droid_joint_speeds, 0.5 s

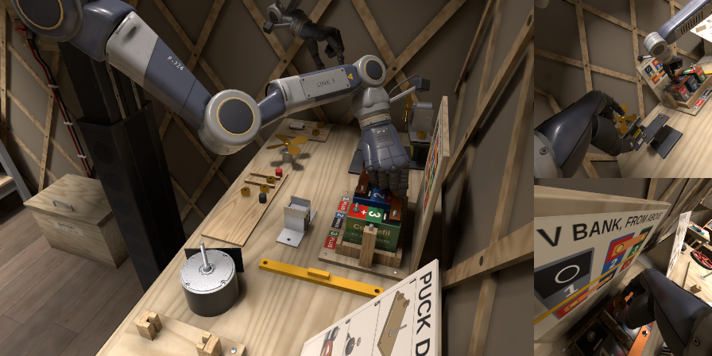R joints -15 52 -51 50 -1 -96 123, 590 -1 133, 24 10 -97, 37 -93 0, 10, tips 14 29 124, 15 63 126, 7 45 63, -10 43 55, -22 42 51. L joints 20 99 131 116 -59 -116 -164, 364 346 260, 48 -21 -85, -78 35 -52, 31, tips 15 -15 125, 15 -78 125, 6 -43 74, -10 -41 66, -22 -39 59. Torso joints 711. Base. Camera 579 -625 574, -34 75 -57, 92 38 -5

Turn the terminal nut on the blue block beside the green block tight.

[-0.39, 0.32, 0.26, -0.80, 0.09, -0.09, 0.65, 1.00, 0.000, 0.000, 0.000, 0.000, 0.000, 0.000, 0.000, 0.000, 0.000, 0.000, 0.000, 0.000, 0.000, 0.000, 0.000, -0.01, 0.01, 0.00, 0.01, 0.00, 0.00, 0.00, 0.68, 0.000, 0.000, 0.000, 0.000, 0.000, 0.000, 0.000, 0.000, 0.000, 0.000, 0.000, 0.000, 0.000, 0.000, 0.000, -0.002, 0.000, 0.000, 0.000]
